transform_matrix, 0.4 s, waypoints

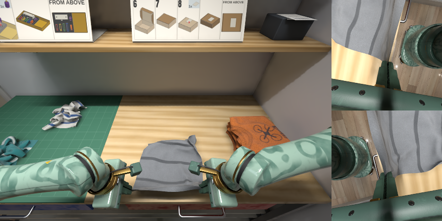R 310 -118 882, 14 24 -96, 99 -1 14, 2. L 307 121 882, 13 -24 -96, -99 0 -13, 2. Base. Head 0 43. Camera 154 0 1367, 73 0 -68, 0 -100 0
right matrix: -0.027 0.990 0.138 0.310 0.972 -0.006 0.237 -0.118 0.235 0.140 -0.962 0.882; gripper: 0.002
left matrix: -0.035 -0.991 0.130 0.307 -0.971 0.003 -0.238 0.121 0.235 -0.135 -0.963 0.882; gripper: 0.002
base: 0.000 0.000 0.000
head: 0.001 0.750

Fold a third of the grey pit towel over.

right matrix: -0.059 0.951 0.305 0.360 0.978 -0.006 0.209 -0.118 0.200 0.310 -0.929 0.932
left matrix: -0.077 -0.950 0.304 0.357 -0.978 0.012 -0.211 0.121 0.196 -0.313 -0.929 0.932; gripper: 0.003
base: 0.000 -0.001 0.000
head: 0.006 0.763
